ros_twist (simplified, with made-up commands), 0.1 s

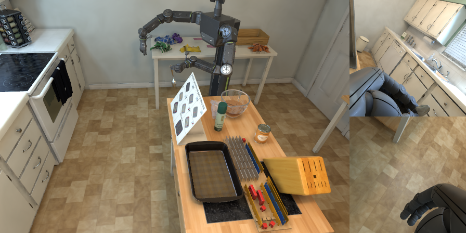R 571 -395 981, -27 -44 -85, 43 74 -52, 30, tips 13 18 105, 20 60 105, 5 61 105, -8 34 55, -18 33 50. L 557 129 1057, 84 -52 -18, -53 -85 -2, 0, tips 13 -33 103, 19 -42 105, 6 -43 104, -9 -36 47, -18 -36 43. Base. Camera 1333 1552 1894, -38 -66 -64, -88 48 3

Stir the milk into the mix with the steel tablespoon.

right_twist: {linear: {x: 0.000, y: 0.000, z: 0.000}, angular: {x: 0.00, y: 0.00, z: 0.00}}
right_gripper: {position: 0.030}
right_thumb: {thumb_x: 0.000, thumb_y: 0.000, thumb_z: 0.000}
right_index: {index_x: 0.000, index_y: 0.000, index_z: 0.000}
right_middle: {middle_x: 0.000, middle_y: 0.000, middle_z: 0.000}
right_ring: {ring_x: 0.000, ring_y: 0.000, ring_z: 0.000}
right_little: {little_x: 0.000, little_y: 0.000, little_z: 0.000}
left_twist: {linear: {x: 0.000, y: 0.000, z: 0.000}, angular: {x: 0.00, y: 0.00, z: 0.00}}
left_gripper: {position: 0.000}
left_thumb: {thumb_x: 0.000, thumb_y: 0.000, thumb_z: 0.000}
left_index: {index_x: 0.000, index_y: 0.000, index_z: 0.000}
left_middle: {middle_x: 0.000, middle_y: 0.000, middle_z: 0.000}
left_ring: {ring_x: 0.000, ring_y: 0.000, ring_z: 0.000}
left_little: {little_x: 0.000, little_y: 0.000, little_z: 0.000}
cmd_vel: {linear: {x: 0.000, y: 0.000}, angular: {z: 0.00}}
